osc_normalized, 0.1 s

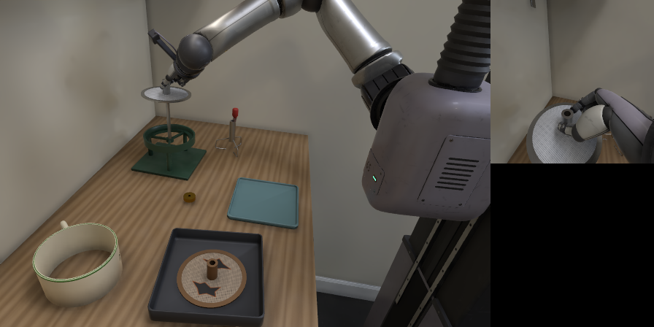R 585 -307 1097, 67 -17 -72, -23 -97 2, 7, tips 14 25 104, 13 52 105, 5 38 52, -8 36 47. Base. Camera 329 475 1359, 4 -85 -52, -99 -9 7

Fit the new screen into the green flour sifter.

[-0.002, -0.002, -0.020, 0.000, 0.000, 0.000, 1.00, 0.000, 0.000, 0.000, 0.000, 0.000, 0.000, 0.000, 0.000, 0.000, 0.000, 0.000, 0.000, 0.000, 0.000, 0.000]
